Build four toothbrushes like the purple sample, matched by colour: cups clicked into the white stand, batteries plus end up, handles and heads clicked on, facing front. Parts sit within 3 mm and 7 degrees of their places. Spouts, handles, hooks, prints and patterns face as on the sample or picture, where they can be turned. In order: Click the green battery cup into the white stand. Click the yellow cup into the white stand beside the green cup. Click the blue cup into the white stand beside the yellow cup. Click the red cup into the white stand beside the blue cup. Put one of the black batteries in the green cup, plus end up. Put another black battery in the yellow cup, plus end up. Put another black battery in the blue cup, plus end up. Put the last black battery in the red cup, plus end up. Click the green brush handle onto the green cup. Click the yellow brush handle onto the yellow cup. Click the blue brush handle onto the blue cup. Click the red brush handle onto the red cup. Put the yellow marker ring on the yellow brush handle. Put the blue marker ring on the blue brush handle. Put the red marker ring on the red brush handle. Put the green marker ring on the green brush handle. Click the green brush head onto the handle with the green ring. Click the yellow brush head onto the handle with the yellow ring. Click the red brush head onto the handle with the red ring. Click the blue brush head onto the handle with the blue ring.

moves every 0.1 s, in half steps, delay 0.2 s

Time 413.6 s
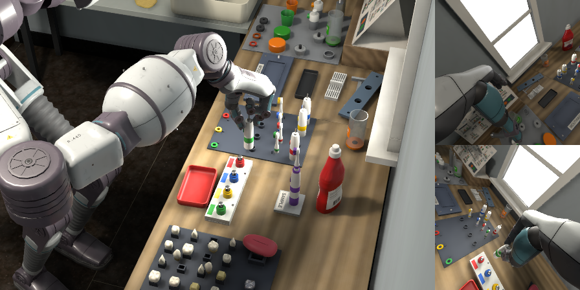C544 R505777558500600499597500524004t521539653i524573655m509555579e406726459 L553742688501600500416501554119t521513652i530370654m506370654e461762749

R459520406500500503500e407504460
R465528416e419508468
R473534430500502503500
R481536454
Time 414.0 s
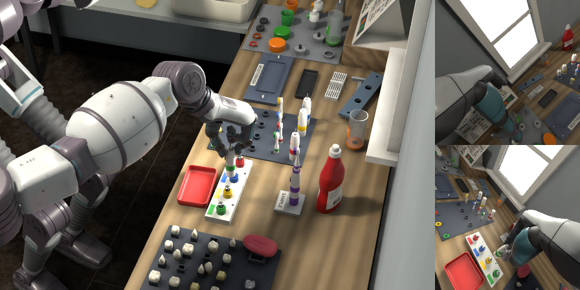C544 R495781536499600499597502523004t521539653i524573655m509555579e387727450 L553742687501600500416501554119t521513652i530370654m506370654e461762749

R490532477
R497524492
hold
hold
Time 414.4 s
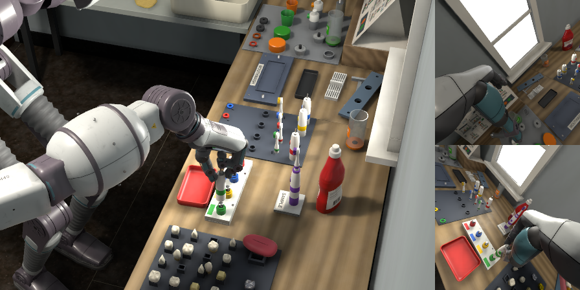C544 R492788530498600499597502523004t521539653i524573655m509555579e380731448 L553742688501600500416501554119t521513652i530370654m506370654e461762749

hold
R500500500
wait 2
R500502500
R500504500502502496500t504519494m500501500
